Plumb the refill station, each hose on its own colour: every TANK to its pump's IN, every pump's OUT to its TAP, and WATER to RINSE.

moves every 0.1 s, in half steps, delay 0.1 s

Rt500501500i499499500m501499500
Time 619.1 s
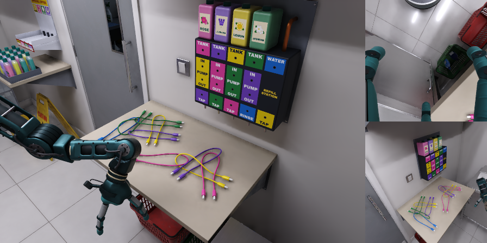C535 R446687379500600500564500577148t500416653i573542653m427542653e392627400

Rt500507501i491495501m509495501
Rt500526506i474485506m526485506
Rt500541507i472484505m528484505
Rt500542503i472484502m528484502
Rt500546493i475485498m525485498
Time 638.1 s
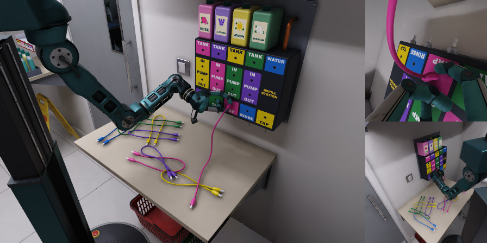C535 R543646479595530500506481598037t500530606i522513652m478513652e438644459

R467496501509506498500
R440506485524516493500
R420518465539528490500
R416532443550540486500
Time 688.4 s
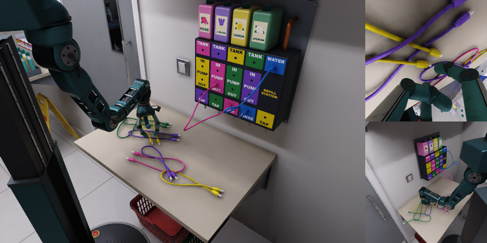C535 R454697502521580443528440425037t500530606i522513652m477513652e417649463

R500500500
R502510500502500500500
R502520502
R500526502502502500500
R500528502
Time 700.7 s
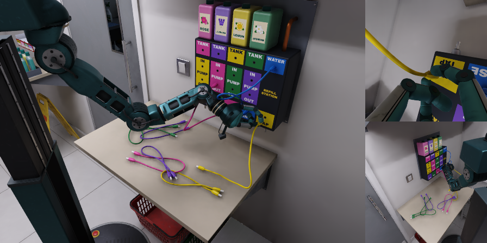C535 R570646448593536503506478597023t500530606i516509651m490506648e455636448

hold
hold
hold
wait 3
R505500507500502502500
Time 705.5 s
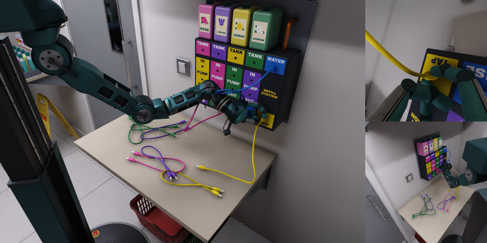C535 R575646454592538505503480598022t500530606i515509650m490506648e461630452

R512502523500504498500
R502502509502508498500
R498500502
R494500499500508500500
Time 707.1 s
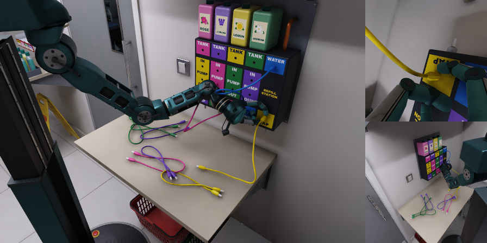C535 R574646453593537501507479597041t500530606i525514651m475514650e459632452

hold
Ri498499501m501499501
hold
hold
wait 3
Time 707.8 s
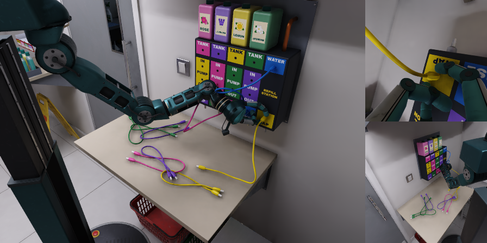C535 R574646453593537501507479597038t500530606i523513653m478513652e459632452

R491496502
R483492503
R468488497500498502500
R455484491502496502500
R450484475504496501500
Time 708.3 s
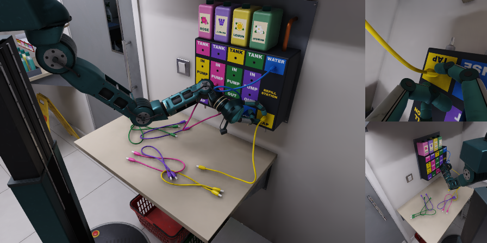C535 R569644453593538502507479598037t500530606i522513653m478513652e455636450

R451486461504494499500
R450488455502492498500
R450488457502492498500
R447484460502494498500
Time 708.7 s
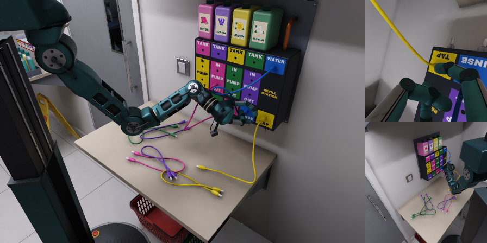C535 R559641446593537507502477597037t500529606i522513653m478513652e446643445

R443480468503494496500
R442476474503494496500
R442474475502494498500
R443470480502494498500
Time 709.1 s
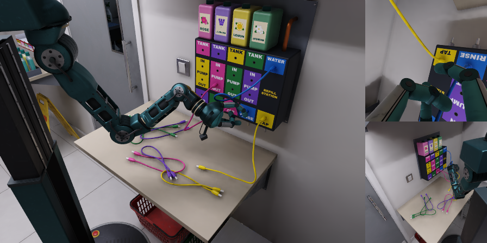C535 R547637439593535512497475597037t500530606i522513653m478513652e437648440

R444472484500492500500
R448488495496486507500
R456506505493478515500
R470526514492474521500
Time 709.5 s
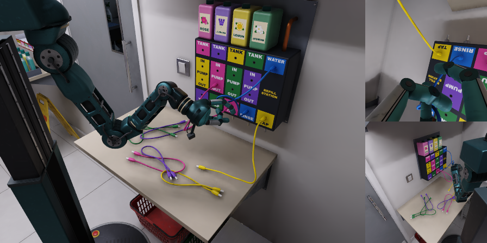C535 R536633437591538519490475596037t500529606i522513653m478513652e432650438

R486540519489474524500
R495550522488474526500
R498552520488472526500
R496554520489472524500
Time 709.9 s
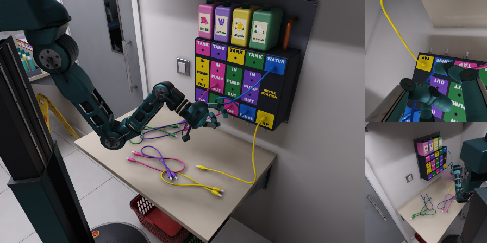C535 R533642442578554531476480595037t500530606i522513653m478513652e434649437

R496554520489472524500
R494556519489472524500
R494554517491470525500
R493556515491470525500
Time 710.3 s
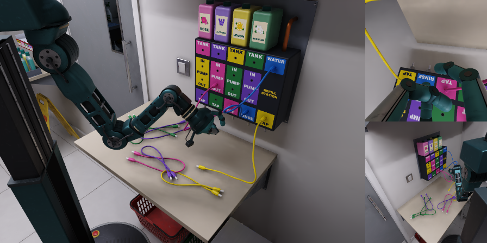C535 R531654446560569541460482590037t500529606i522513653m478513652e436648436

R493556513491472523500
R492556511491472523500
R490556510493472525500
R488556508492472527500
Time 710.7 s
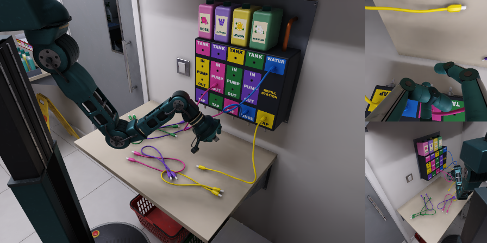C535 R529665448538580546445479581037t500530606i522513653m478513652e440647435

R489558504492474527500
R488560499492476529500
R489560496489480530500
R489558494487484532500
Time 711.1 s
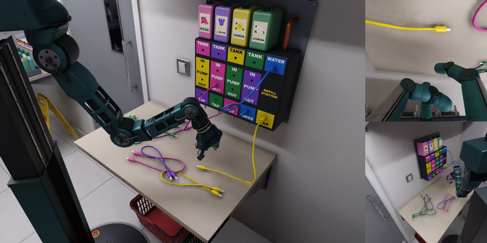C535 R525678449512588546436471572037t500530606i522513653m478513652e446643435

R489558494487486532500
R486556497489484532500
R484552499489482530500
R484540501493482523500
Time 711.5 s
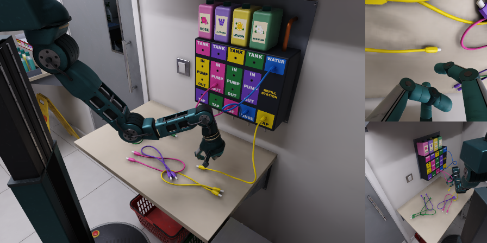C535 R522690448486591539436462567037t500529606i522513653m478513652e454638436

R485532501496484518500
R487520501498490512500
R491512502498494508500
R496506501
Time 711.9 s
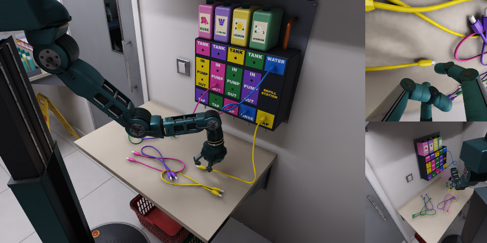C535 R519696448471590534435456562037t500530606i522513653m478513652e458635437

R500502500500498500500
hold
hold
hold
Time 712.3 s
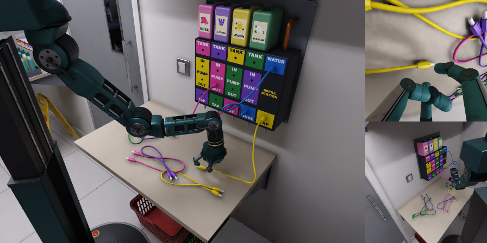C535 R519696448471590533434456561037t500530606i522513653m478513652e458635437

hold
R498510500500502500500
R498520500
R500526498498502500500
R502526498498502498500
R502526498
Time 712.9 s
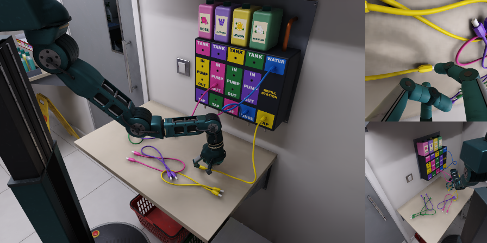C535 R519700448471590533435456562037t500529606i522513653m478513652e458635437

R503524496
R505516497
R502510498
R502506500
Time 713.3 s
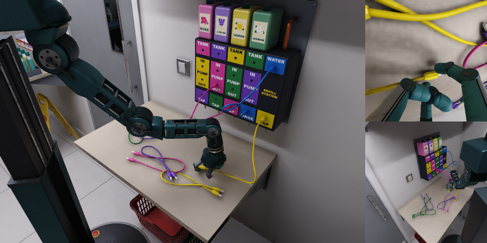C535 R519704447472590533435456562037t500530606i522513653m478513652e459634437

hold
R500500500
hold
hold
